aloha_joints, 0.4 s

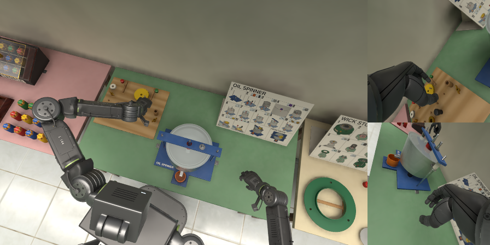R joints 79 87 -88 112 112 -53 -46, 424 -329 969, 0 0 -100, 49 87 0, 28, tips 13 19 104, 18 60 106, 3 60 105, -11 60 102, -23 62 92. L joints 121 64 -126 128 56 -65 70, 485 255 1017, 1 11 -99, -100 0 -1, 19, tips 12 -18 104, 13 -61 105, 5 -37 63, -8 -34 56, -18 -33 51. Torso joints 737. Base. Camera 159 -106 2055, 33 15 -93, 50 -86 3
[2.106, 1.120, -2.201, 2.230, 0.986, -1.128, 1.230, 0.23, 0.012, -0.018, 0.104, 0.013, -0.061, 0.105, 0.005, -0.037, 0.063, -0.008, -0.034, 0.056, -0.018, -0.033, 0.051, 1.382, 1.527, -1.543, 1.961, 1.956, -0.923, -0.801, 0.35, 0.013, 0.019, 0.104, 0.018, 0.060, 0.106, 0.003, 0.060, 0.105, -0.011, 0.060, 0.102, -0.023, 0.062, 0.092, 0.737, 0.000, 0.000, 0.000]

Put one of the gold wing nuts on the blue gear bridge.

[1.961, 1.370, -2.189, 2.038, 0.941, -0.897, 0.810, 0.24, 0.012, -0.017, 0.104, 0.012, -0.061, 0.105, 0.005, -0.037, 0.063, -0.008, -0.034, 0.056, -0.018, -0.033, 0.050, 1.382, 1.526, -1.543, 1.960, 1.954, -0.924, -0.800, 0.35, 0.013, 0.019, 0.104, 0.018, 0.060, 0.106, 0.003, 0.060, 0.105, -0.011, 0.059, 0.102, -0.024, 0.063, 0.092, 0.737, 0.000, 0.000, 0.000]
